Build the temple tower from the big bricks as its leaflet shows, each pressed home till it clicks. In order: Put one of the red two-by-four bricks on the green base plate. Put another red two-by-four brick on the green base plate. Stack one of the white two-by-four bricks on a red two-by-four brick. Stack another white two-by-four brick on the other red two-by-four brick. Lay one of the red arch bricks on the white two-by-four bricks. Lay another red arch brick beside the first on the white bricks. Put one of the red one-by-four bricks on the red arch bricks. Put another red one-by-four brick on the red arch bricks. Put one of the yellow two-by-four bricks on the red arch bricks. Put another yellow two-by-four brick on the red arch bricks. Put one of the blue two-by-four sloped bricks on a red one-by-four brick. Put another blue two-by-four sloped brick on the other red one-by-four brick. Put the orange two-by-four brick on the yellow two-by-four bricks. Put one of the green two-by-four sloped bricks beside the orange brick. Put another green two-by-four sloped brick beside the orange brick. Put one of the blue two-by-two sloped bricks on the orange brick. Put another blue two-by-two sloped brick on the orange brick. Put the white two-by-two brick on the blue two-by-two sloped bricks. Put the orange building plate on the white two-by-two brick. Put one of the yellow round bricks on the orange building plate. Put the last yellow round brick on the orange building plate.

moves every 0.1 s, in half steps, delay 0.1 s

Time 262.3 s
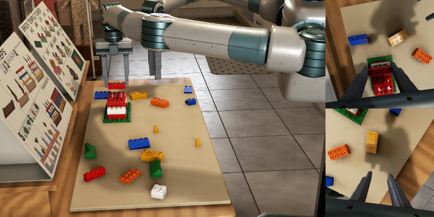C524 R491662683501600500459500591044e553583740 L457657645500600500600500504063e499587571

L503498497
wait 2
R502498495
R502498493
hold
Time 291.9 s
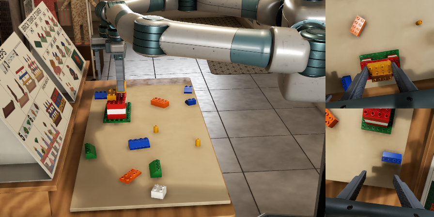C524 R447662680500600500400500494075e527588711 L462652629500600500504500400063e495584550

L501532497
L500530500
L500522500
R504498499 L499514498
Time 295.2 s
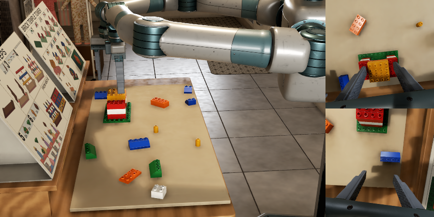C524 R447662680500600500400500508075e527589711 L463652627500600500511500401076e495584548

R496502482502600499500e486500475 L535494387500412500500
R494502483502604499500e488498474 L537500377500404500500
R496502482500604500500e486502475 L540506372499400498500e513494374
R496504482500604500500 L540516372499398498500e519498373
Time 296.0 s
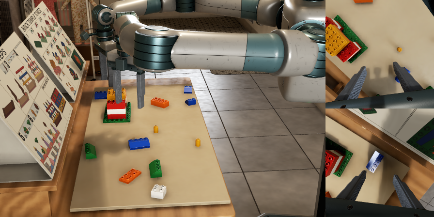C524 R444664674500600500469500595075e524588705 L474655588500600500593500462076e500582504

R496504482500604500500 L539546381499404498500
R496504484500604500500 L534544398499418498500
R494504485500604500500e486502473 L526542422500436500500
R494504485500606500500 L519538452500460500500
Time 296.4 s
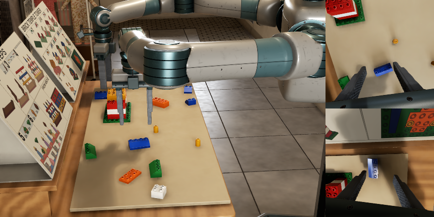C524 R443665672500600500519500598075e523589703 L479662571500600500600500507076e505585491

R494504483500606500500 L510532475
R496504482500606500500 L505520490
R494506485500604500500
R495504487500602500500e488504474
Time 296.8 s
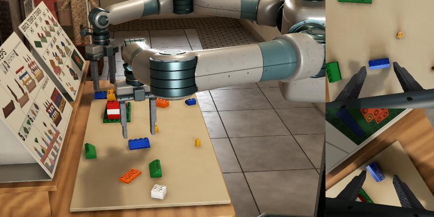C524 R442666669500600500575500566075e521589700 L481667565500600501597500524076e508588485

R496504484500598500500e488500473 L503500501
R497502486500584500500
R498502490500566500500
R499502496501542502500
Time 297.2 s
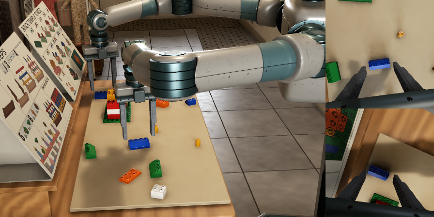C524 R441667667500600500597500525075e520588697 L481668565500600500597500524076e508588485

hold
R502500499
R504498499500502500500
hold
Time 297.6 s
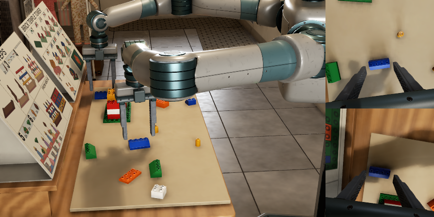C524 R440668666500600500600500507075e520588697 L481668565500600500597500524076e508588485

hold
R503498501
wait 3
R503500503 L501498504
R504500505
hold
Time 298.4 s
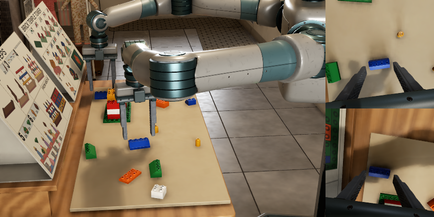C524 R440668666500600500600500507075e520589697 L481668565500600500597500524076e507588485

R503498503
hold
hold
R500500500500502500500
R496506501
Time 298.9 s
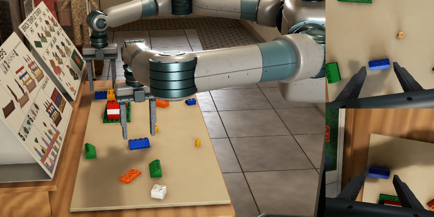C524 R440668667500600500600500507075e520589697 L481668565500600500597500524076e507588485

R498520501500504500500
R500530500500502500500
R502536499
R503532501
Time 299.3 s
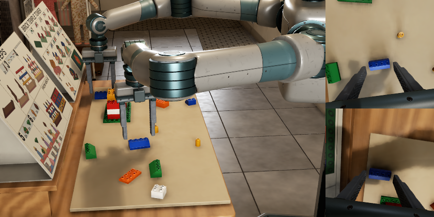C524 R440672667500600500600500505075e519591696 L481668565500600500597500524076e507588485

R503520501
R503510501
hold
hold
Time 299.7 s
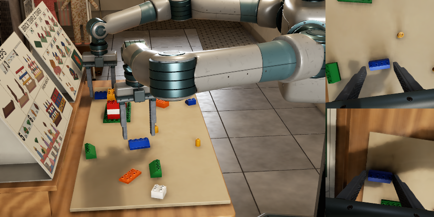C524 R440675667500600500600500505075e519593696 L481668565500600500597500524076e507588485

R503498501500500500472
hold
hold
hold
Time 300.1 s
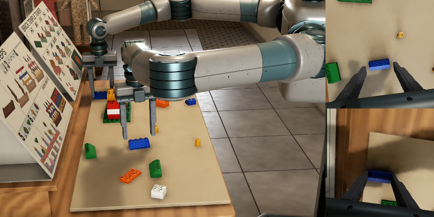C524 R440675667500600500600500505062e519593695 L481668565500600500597500524076e507588485

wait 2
R502484499
R504468499500496500500
R505452496500484500500
R510444492500468500500
R513442484500446500500e504470500
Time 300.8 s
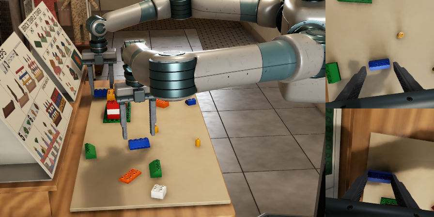C524 R440670666500600500600500510062e519590696 L481668565500600500597500524076e507588485

R518444478498424501500e503468501
R522450473500408500500
R524452472500400500500 L503498501
R523456470500398500500
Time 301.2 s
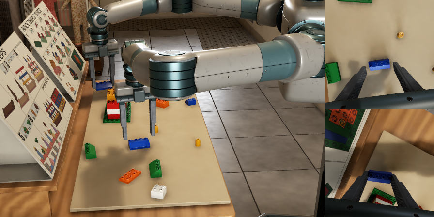C524 R442662663500600500587500549062e520585698 L481668565500600500597500524076e507588485

R524458472500398500500
R524464472500396500500e502486499
R524466472500396500500e499488496
R523470470500394500500e498490494
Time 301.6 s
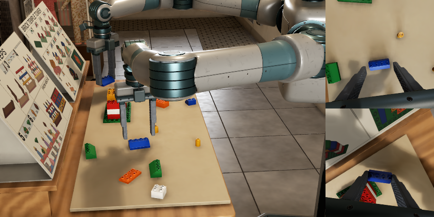C524 R445656658500600500547500588062e521582699 L481668565500600500597500524076e507588485

R523474470499396498500e500494494
R523476470499396498500e500496494
R523478470500396500500e498498494
R523480470500396500500e500496496
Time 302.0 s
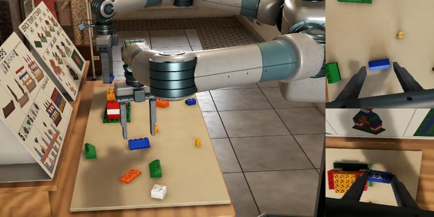C524 R449652653500600500491500600062e521581699 L481668565500600500597500524076e507588485

R524484472500394500500e498498494
R524486472500396500500e498500494
R523492470498396501500e499502496
R521496471498396501500
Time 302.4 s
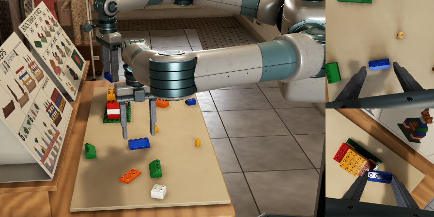C524 R452650649500600500444500583062e522580699 L481668565500600500597500524076e507588485

R521498471500396500500
R522502473500396500500
R522504473500400500500
R519506478500416500500
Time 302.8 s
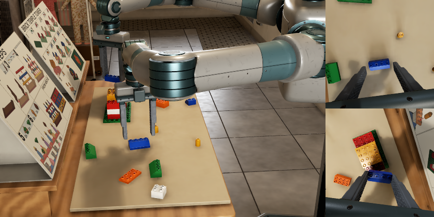C524 R455650645500600500408500539062e521581699 L481668565500600500597500524076e507588485

R515508484500436500500e495508491
R511508489500460500500
R506506493
R506504498498490501500
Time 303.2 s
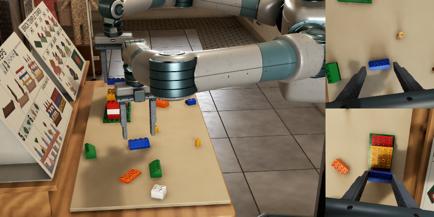C524 R457651641500600500400500500062e521582698 L481668565500600501597500524076e507588485

hold
R503500501
R503498501500500500500
hold
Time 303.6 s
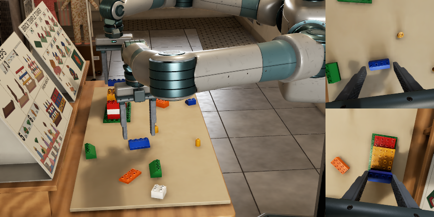C524 R457652641500600499400500495062e521582699 L481668565500600500597500524076e507588485

hold
R500512500
R500524500
R500532500
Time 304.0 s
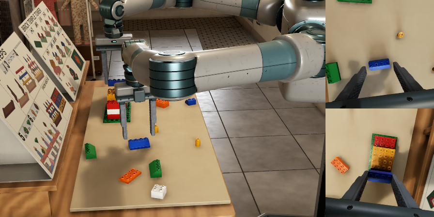C524 R457652641500600500400500496062e521582698 L481668565500600501597500524076e507588485

R500530500501500502500
R500524500
R502516499
R504508499
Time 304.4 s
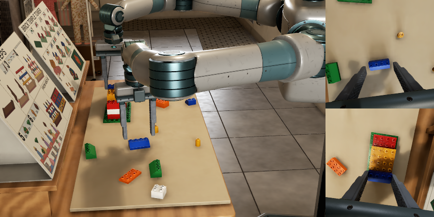C524 R457657641500600500400500496062e521585698 L481668565500600500597500524076e507588485

R506502498
R504502499
R500504500
R500510500
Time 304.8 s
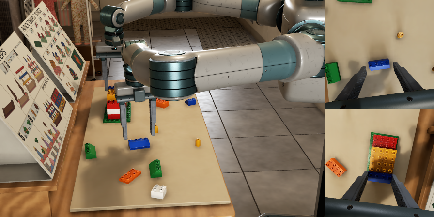C524 R457658640499600500400499496062e520586698 L481668565500600500597500524076e507588485

R501520502
R501524502
R501528502
R501530502
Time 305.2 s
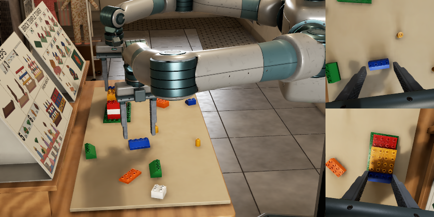C524 R457658640499600500400499496062e520586698 L481667565500600501597500524076e507588485

hold
hold
L500516500
L500532500
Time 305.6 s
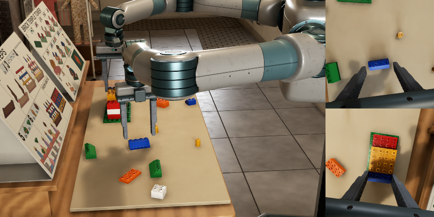C524 R457659640499600500400499496062e520587698 L481668565500600501597500524076e507588485

L500542500
L500540500
L500528500498500501500
hold
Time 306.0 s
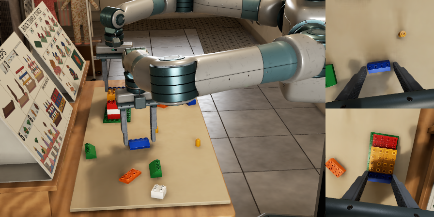C524 R457659640499600500400499496062e520587698 L481674565500600500597500524076e507592486

hold
hold
hold
L498500501500500500472
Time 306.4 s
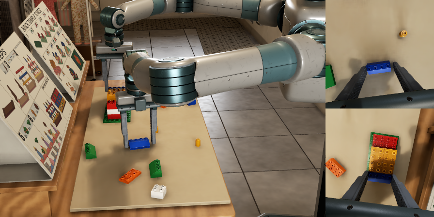C524 R457659640499600500400499496062e520587698 L481675565500600500597500524076e507592486

hold
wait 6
L498500501
Le498494505
hold
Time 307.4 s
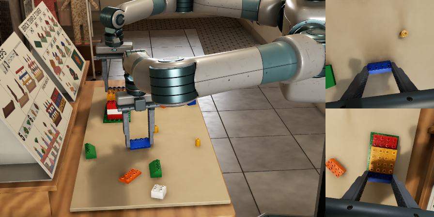C524 R457659640499600500400499496062e520587698 L481675565500600500597500524063e507592486

hold
hold
hold
R503510501 L500494500
R503500501 L500486500
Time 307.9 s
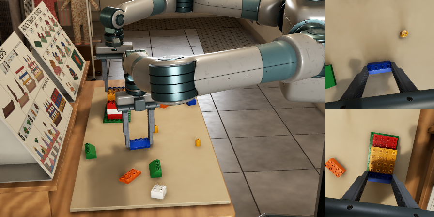C524 R457659640500600500400500496062e520587698 L481675565500600500597500524063e507591486

R503498501 L500476500
R503498501500500500513 L501466502
L503460503
R503494501 L500458506
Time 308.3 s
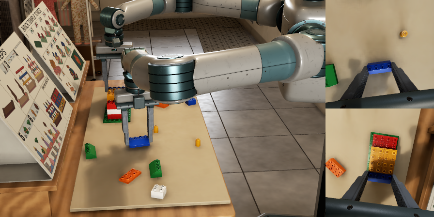C524 R457659640499600500400499496074e520587698 L480672565500600500597500524063e507590486

R504472500 L494458519500502500500
R507452502500502500500e500472496 L485456540500504500500
R520444503500510500500 L472456573500508500500
R541452506500520500500 L460456598500510500500
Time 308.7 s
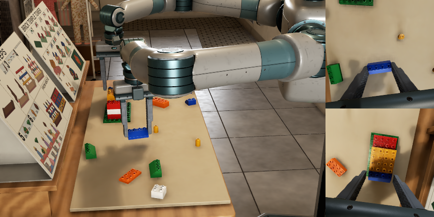C524 R457656640500600500400500496075e521585698 L479666568500600500597500524063e506587488

R570468510500534500500 L453456620500514500500e454478622
R597482513500548500500 L448458630500514500500
R617498516500558500500 L445460634501514502500
R626512517499562498500e541494570 L445464634501514502500
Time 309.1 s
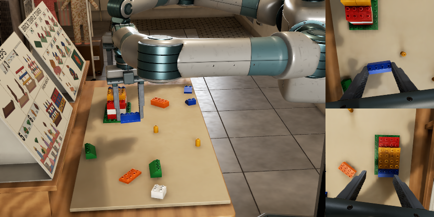C524 R468650642499600500401499515075e526580707 L471658587501600500599499516063e498582510

R628530518499564498500 L445470632501514504500
R623548516499562498500 L449476626501514502500
R607562513499552498500 L456482606501512502500
R584570509499540498500 L466486581501510502500
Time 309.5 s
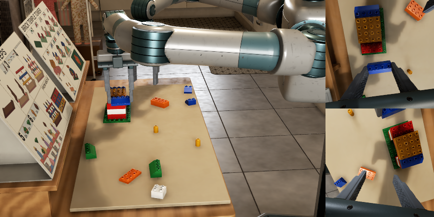C524 R487655645499600501412498548075e532581718 L462654608501600500600499509063e495581532

R553568506499524498500 L478490551
R530560500499514498500 L490492525
R512542498
R506522498
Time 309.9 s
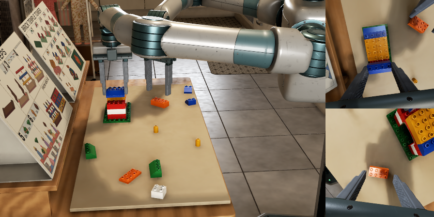C524 R495665646499600500420499560075e534586721 L458652616500600500600500505063e494581539

hold
hold
hold
hold
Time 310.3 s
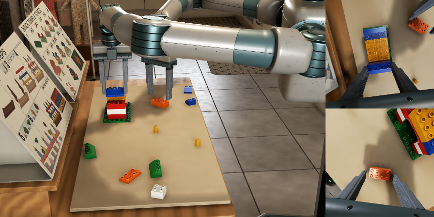C524 R496668646500600500420500560075e534588721 L458652617500600500600500505063e494581539

hold
R501498497 L503498497
R500498496 L504498494
hold
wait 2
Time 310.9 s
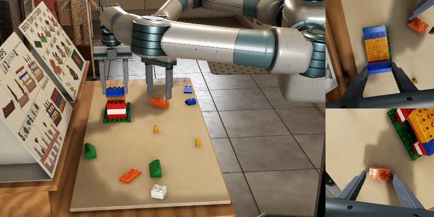C524 R496668646500600500420500560075e534588721 L458652616500600500600500505063e494581539

hold
L502510499
L503522501
L503530501
L503530501
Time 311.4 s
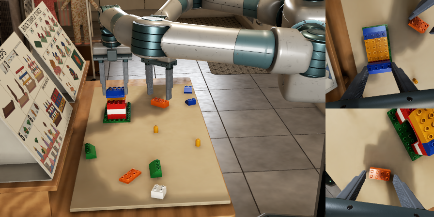C524 R496668645500600500420500560075e533588721 L458654616500600500600500505063e494583539

L504522500
L504514500
L500508500
L498504501
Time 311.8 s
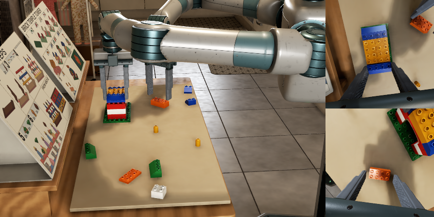C524 R496668645500600500420500560075e533588721 L459658617500600500600500505063e494585539

L500502500
L504502500
L504510499
L502520499
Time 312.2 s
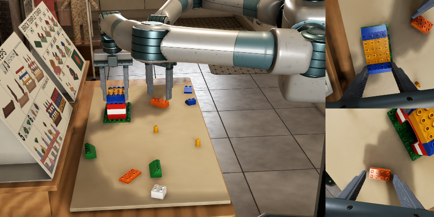C524 R496668645500600500420500560075e533588721 L458658617500600500600500505063e494585539

L502526499
L502530499500500500500
L502532499
L502530499
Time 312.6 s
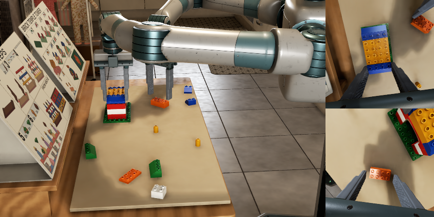C524 R496668645499600500420499560075e533588720 L458659617499600500600501505063e494586540

hold
hold
R500516500
R503532501e497514497
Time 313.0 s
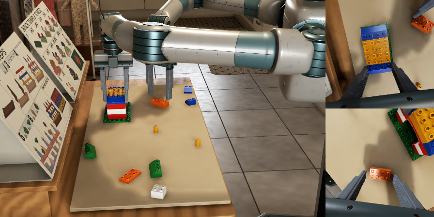C524 R496668645499600500420499560075e533588720 L458659617499600500600501505063e494586540

R503542501
R503540501
R501528502
R500514500
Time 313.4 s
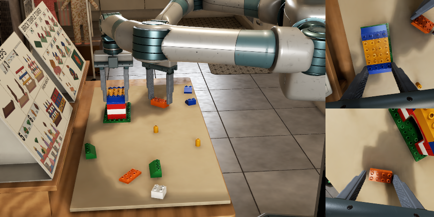C524 R496673645500600500420499560075e533590720 L458659617499600500600501505063e494585540

hold
hold
R500500500500500500472
hold
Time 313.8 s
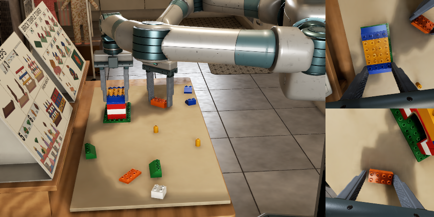C524 R496675646500600500420499560074e533591720 L458659617499600500600501505063e494585540

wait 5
R497500499
R496500501
hold
hold
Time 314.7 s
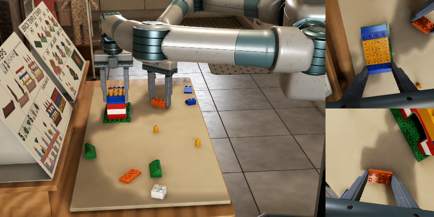C524 R496675646500600500420499560062e533591720 L458659617499600500600501505063e494585540

hold
R500492500 L502514499
R500482500 L504502499
R499468498 L504498499
R500458500 L504498499500500500513
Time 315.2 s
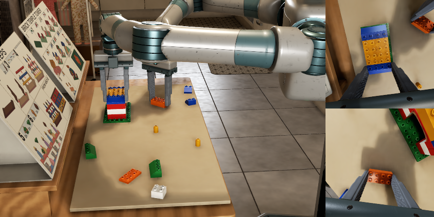C524 R496674646500600500420500560062e533591721 L458659617499600500600501505063e494585540

R502452499
R504448499 L504496499
R504446499 L503482497
R503444497 L503468497500502500500
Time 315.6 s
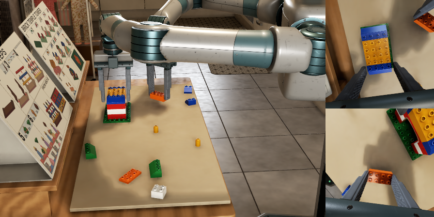C524 R496667646499600500420500560062e534587721 L458659617499600500600501505076e494585539

R501444497 L505456492500504500500
R499446496499498498500 L509452479500510500500
R484448491500490500500 L520462450500524500500
R463450482500480500500e483470472 L533476417500540500500
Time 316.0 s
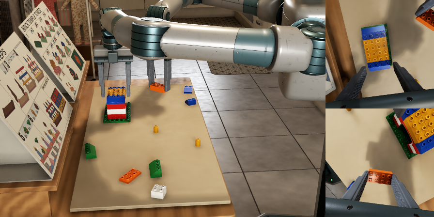C524 R496658646500600500420500560062e534582721 L459653615499600500600501502076e494581536

R435454469500466500500e465478447 L545492385500554500500
R409460455500452500500e454484429 L554504365499564498500
R389470448501442502500 L560514352499570498500
R382482446501436502500 L563520348499574498500
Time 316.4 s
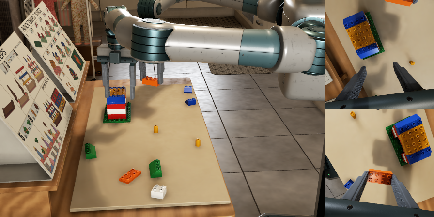C524 R485651641501600500410501543062e528578711 L466651598499600500596501473076e497580515

R380492447501436504500 L564526346499576498500
R383500450501438504500 L564528346499576498500
R400504456501448504500 L564530346499576498500
R423508467499460503500 L564530346497576499500e573520359
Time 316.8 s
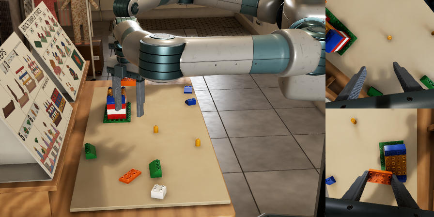C524 R466649633501600500401501510062e520580696 L475655574499600501577501436076e505584490

R454508479499474503500 L565532348497576499500e582520365
R476508492 L565532350497574499500e590520370
L564530352497574499500e600522373
R498504501501498502500 L560530358497570499500e602522385
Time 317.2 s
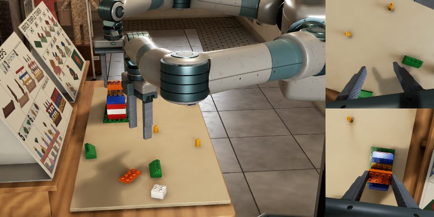C524 R458650629500600500400500496062e518582690 L484660552499600501549501413076e515586473

L551528380497560499500e590518409
Re497500493 L540528408499546498500
L526524443499530498500
L515518471
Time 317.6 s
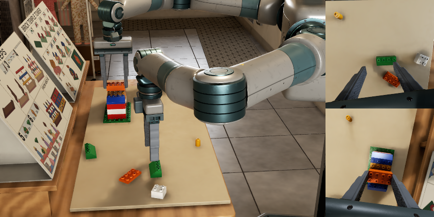C524 R457651629500600501400500495062e518582690 L492665530499600501514501401076e533589454

L507512491
hold
hold
hold
